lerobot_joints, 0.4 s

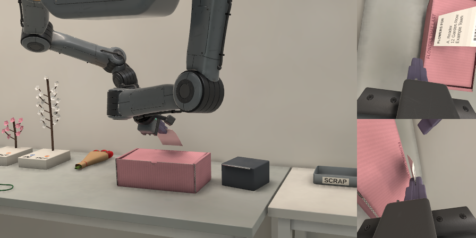R joints -9 0 -69 90 70 -22 -90, 345 46 188, 85 -1 -52, 52 0 85, 0. L joints 46 40 -73 82 -56 -3 27, 463 140 163, 0 -50 -87, -100 0 0, 0. Torso joints 700. Base. Camera -1055 -613 486, 91 39 -17, 39 -92 -3
{"right_j1.pos": -9.1, "right_j2.pos": -0.2, "right_j3.pos": -69.5, "right_j4.pos": 89.6, "right_j5.pos": 70.1, "right_j6.pos": -22.0, "right_j7.pos": -90.0, "right_grip.pos": 0, "left_j1.pos": 46.2, "left_j2.pos": 40.0, "left_j3.pos": -72.8, "left_j4.pos": 81.5, "left_j5.pos": -55.7, "left_j6.pos": -3.2, "left_j7.pos": 26.9, "left_grip.pos": 0, "t1.pos": 699.8, "forward.pos": 0.0, "left.pos": 0.0, "turn_left.pos": 0.0}

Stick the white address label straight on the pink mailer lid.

{"right_j1.pos": -9.0, "right_j2.pos": -1.0, "right_j3.pos": -69.7, "right_j4.pos": 88.8, "right_j5.pos": 69.9, "right_j6.pos": -21.8, "right_j7.pos": -90.0, "right_grip.pos": 0, "left_j1.pos": 46.2, "left_j2.pos": 40.0, "left_j3.pos": -72.8, "left_j4.pos": 81.5, "left_j5.pos": -55.7, "left_j6.pos": -3.1, "left_j7.pos": 26.8, "left_grip.pos": 0, "t1.pos": 699.8, "forward.pos": 0.0, "left.pos": 0.0, "turn_left.pos": 0.0}
